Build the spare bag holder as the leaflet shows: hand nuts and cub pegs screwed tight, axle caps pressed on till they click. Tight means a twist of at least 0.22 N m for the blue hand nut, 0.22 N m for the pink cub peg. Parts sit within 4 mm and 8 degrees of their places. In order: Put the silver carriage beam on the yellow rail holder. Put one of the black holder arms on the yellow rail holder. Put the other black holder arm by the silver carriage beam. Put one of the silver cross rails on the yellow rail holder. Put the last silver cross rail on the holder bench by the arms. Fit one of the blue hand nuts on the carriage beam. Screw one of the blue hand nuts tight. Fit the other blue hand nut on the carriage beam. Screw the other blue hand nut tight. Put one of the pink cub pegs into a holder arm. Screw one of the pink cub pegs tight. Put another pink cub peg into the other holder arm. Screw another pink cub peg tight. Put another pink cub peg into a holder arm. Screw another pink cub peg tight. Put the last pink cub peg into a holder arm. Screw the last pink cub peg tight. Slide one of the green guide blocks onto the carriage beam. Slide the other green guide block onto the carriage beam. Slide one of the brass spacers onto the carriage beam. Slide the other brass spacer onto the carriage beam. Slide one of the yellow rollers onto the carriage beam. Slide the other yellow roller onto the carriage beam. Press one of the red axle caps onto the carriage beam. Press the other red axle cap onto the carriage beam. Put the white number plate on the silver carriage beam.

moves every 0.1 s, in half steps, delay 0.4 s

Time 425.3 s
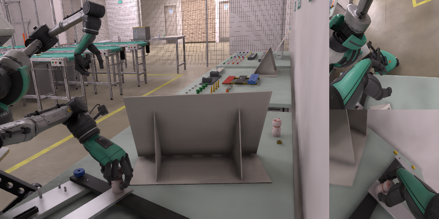C517 R458598425500600500590500457026t516527624i524568625m507568625r490543556l478542551e417538353 L424538534534594505593466514045t515484624i524423625m506424625r490460566l479460559e366507575

R498498498500404500500i499506500r500499503l501498505
R500498498500394500500t499494500m500505500r500498507l500499504
R500498498502394500500m500500501l500499503e433496455
R500498498502400500500m500499500r500500504l500500502
R502498498502406500500r500500502
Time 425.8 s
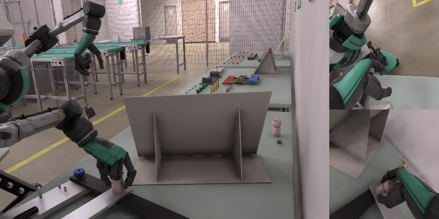C517 R458599425499600500600501504041t516520624i524575625m507576625r490542559l478540553e407537343 L424538534534594505593466514045t515484624i524423625m506424625r490460566l479460559e366507575

R502498498502410500500r500500502l501500502
R504498499504412500500
R502498500504412500500r500500502l500500502
R502500500502404500500
R502498500500396500500l500500501e556502537
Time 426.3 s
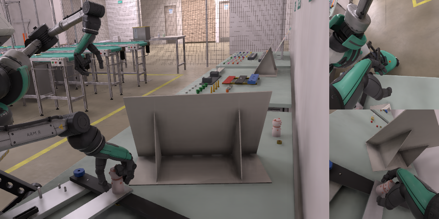C517 R458599425499600499567501574044t515517624i524576625m507576625r490541564l478540557e397537337 L424538534534594505593466514045t515484624i524423625m506424625r490460566l479460559e366506575

R502500500500390502500
R502498502500390502500
R500500502500390502500e572506569
R500500502500390502500
R500498502500388502500e563498580
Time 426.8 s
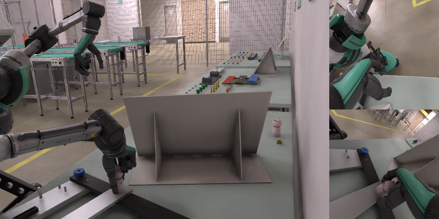C517 R459598425501600500490500600044t515517624i524576625m507576625r490541566l478540559e404538342 L424538534534594505593466514045t515484624i524423625m506424625r490460566l479460559e366507575

R500498502498392502500
R500498500498420500500
R500500500498454500500
R498500498498480500500
hold
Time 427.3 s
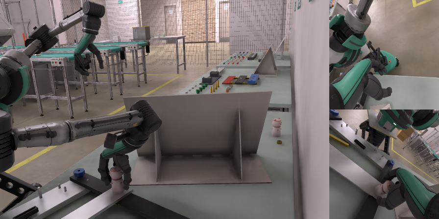C517 R459598425500600501408500540044t515517624i524576625m507576625r490541566l478540559e424539363 L424538534534594505593466514045t515484624i524423625m506424625r490460566l479460559e366506575

R500498500
hold
Rt500502500i500498500m500498500
Rt500507500i500493500m500493500
Rt500511500i500489500m500488500
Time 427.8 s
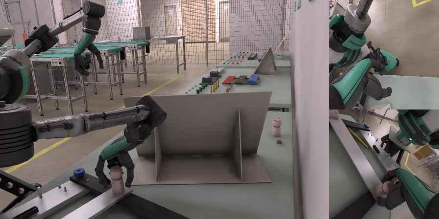C517 R459598425500600500402500520044t515517624i524576625m507576625r490541566l478540559e426539367 L424538534534594505593466514045t515484624i524423625m506424625r490460566l479460559e366507575

Rt500510500i500489500m500488500
Rt500509500i500488500m500488500
Rt501503499i500499499m500498499r500500499
Rt502519494i498493497m499492495r500500497l501500498
Rt504534486i497486494m499486492
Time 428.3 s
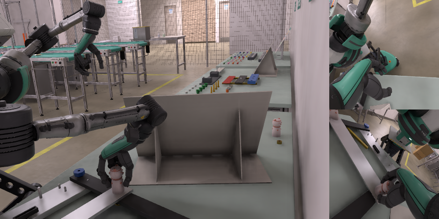C517 R459598425500600500402500520027t515525624i524567625m507567625r490541566l478540559e426539367 L424538534534594505593466514045t515484624i524423625m506424625r490460566l479460559e366507575

R500500500500502500500t504537483i497483493m499483491r500500497l501500497
R498500500500520500500t504537483i497480492m499480491r500500497
R498500500500544500500i498480493r500500497l501500498e483496472
R498500500500574500500i498480493r500500497l500500498
R498500500500600500500r500500497l500500498
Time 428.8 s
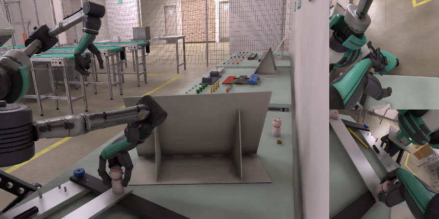C517 R459598425500600500402500520023t515528624i523565625m506566625r490541564l479540557e426539367 L424538534534594505593466514045t515484624i524423625m506424625r490460566l479460559e366507575

R498500500500614500500e439498420
R498500500500616498500r500501497l500501498
R498500500500616498500
R498500498502616498500e423490436
R498500498502608500500t507537483r500501499l500501499
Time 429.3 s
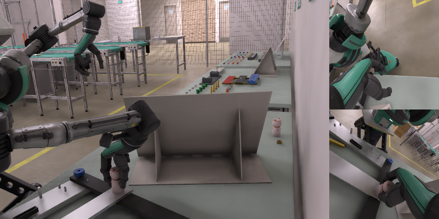C517 R459598425500600499437500578022t513528624i524564625m506566625r490540559l479540554e417539354 L424538534534594505593466514045t515484624i524423625m506424625r490460566l479460559e366506575

R498500498500600500500
R498500500498594500500
R498500500498590498500r500501499
R496500500500588498500
R498500500500586498500
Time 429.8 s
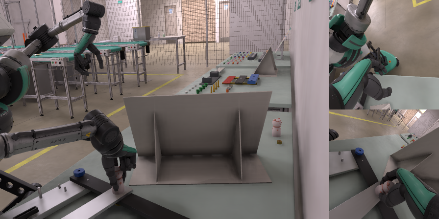C517 R459598425499600500520500598022t513528623i524564625m506566625r490542557l478541552e402537341 L424538534534594505593466514045t515484624i524423625m506424625r490460566l479460559e365506575

R498500500498586500500e521496511
R500500500498580500500t511536484m499478490
R500500498498572500500
R498498498498560500500
R498498498496550501500t514536484
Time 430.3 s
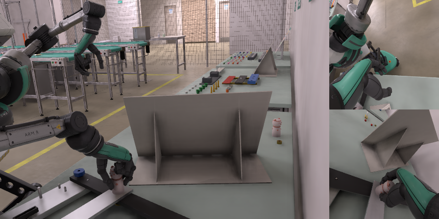C517 R458598426500600502583499556021t510529623i525564625m506567626r490543556l478541551e396537337 L424538534534594505593466514045t515484624i524423625m506424625r490460566l479460559e366506575

R498500498496542501500e537490527
R498498498498534500500t516536484
R499498496498526500500
R499498496498518502500t518536483i495481492m500477489
R499498496496512501500
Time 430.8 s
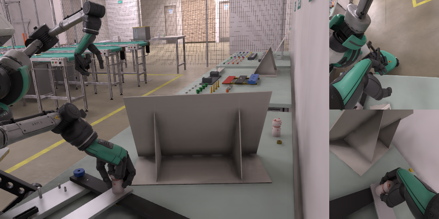C517 R458598426500600501600500506020t508530623i525563625m505566625r490543556l478541551e405537342 L425538534534594505593466514045t515484624i524423625m506424625r490460566l479460559e366507575

hold
Rt519536483m502478489
hold
Rt517534486i497482494m501480491
Rt508516496i498492498m499490497
